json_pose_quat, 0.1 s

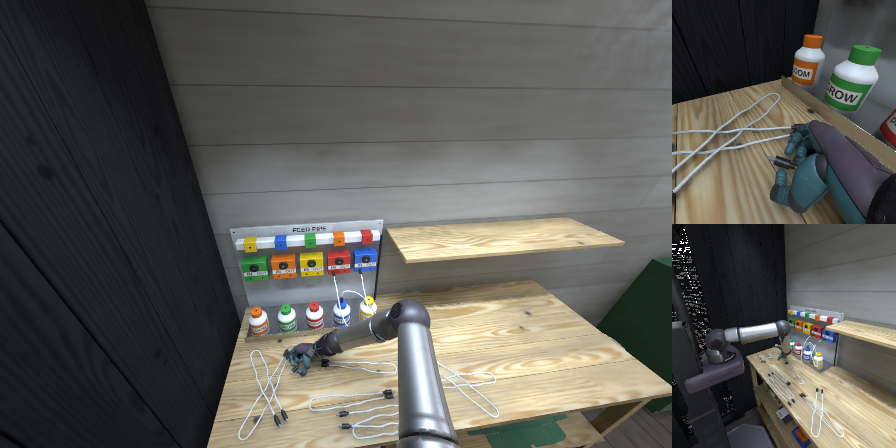R 558 235 2, -33 41 -85, 79 62 0, 13, tips 17 28 106, 17 67 108, 6 43 74, -10 40 66, -22 39 60. Base. Camera 34 142 928, 87 -11 -47, -13 -99 0
{"arm": {"position": [0.558, 0.235, 0.002], "rotation": [0.248, -0.420, -0.865, -0.119], "gripper": 0.013, "thumb": [0.017, 0.028, 0.106], "index": [0.017, 0.067, 0.108], "middle": [0.006, 0.043, 0.074], "ring": [-0.010, 0.040, 0.066], "little": [-0.022, 0.039, 0.060]}, "base": [0.000, 0.000, 0.000]}

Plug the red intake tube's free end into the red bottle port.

{"arm": {"position": [0.558, 0.237, -0.004], "rotation": [0.247, -0.420, -0.865, -0.120], "thumb": [0.017, 0.028, 0.107], "little": [-0.022, 0.039, 0.059]}}
